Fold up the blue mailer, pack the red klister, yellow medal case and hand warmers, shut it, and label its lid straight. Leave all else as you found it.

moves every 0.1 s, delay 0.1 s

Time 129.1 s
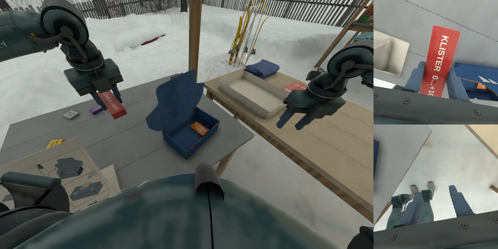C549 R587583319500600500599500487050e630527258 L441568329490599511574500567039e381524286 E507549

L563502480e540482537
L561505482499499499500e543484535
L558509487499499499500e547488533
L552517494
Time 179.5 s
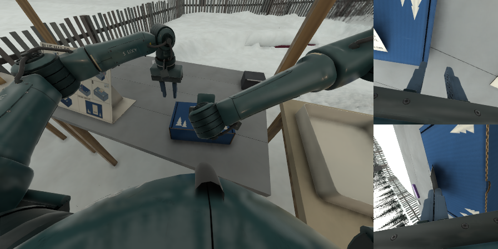C549 R516581340510558581493582443000e578515301 L481584363500600500401500515035e422537318 E507549

R499519494 L546504483500498500500
R500519494 L546504484
R500519495 L546504484499498500500
R500517496 L544507484
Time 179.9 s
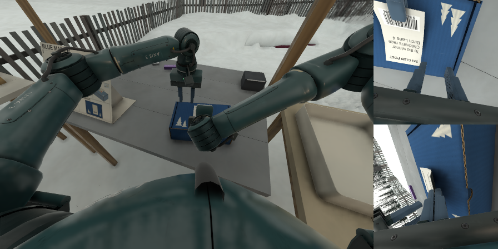C549 R516590337510558581493582443000e575521303 L500586357500600500401500512035e434538321 E507549

L538513484500499499500
R499505498 L528519487
L514522494
R500504498498500500512 L504519499
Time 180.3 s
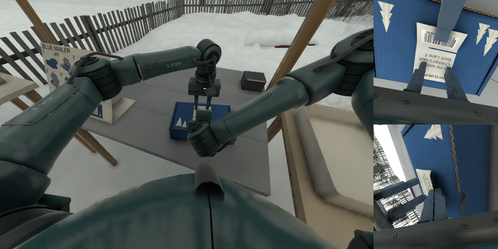C549 R516592337510556582493583444000e574524304 L515592351500600500401500511035e446540322 E507549

R500503498497499500500 L500510501
R500500500
R500501498498499500500
R500500495
